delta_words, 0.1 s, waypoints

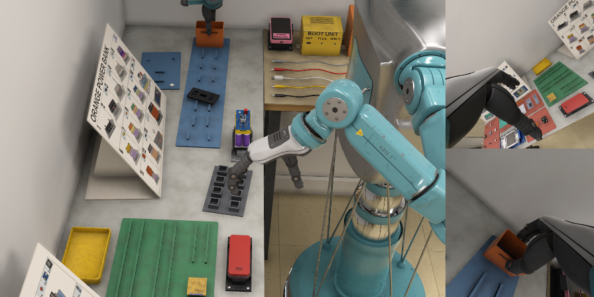R -33 1107 1826, 0 100 0, 6 0 100, 45, tips 15 15 125, 24 75 125, 6 75 126. L 88 817 806, 0 100 0, 100 0 5, 96, tips 15 12 123, 21 -106 124, 4 -106 125. Base. Camera 1997, 1 67 74, 100 -1 0

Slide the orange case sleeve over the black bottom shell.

R up 9 near 1 close 17t503532492i498486497m500486495 L tipaway 0 B500500500
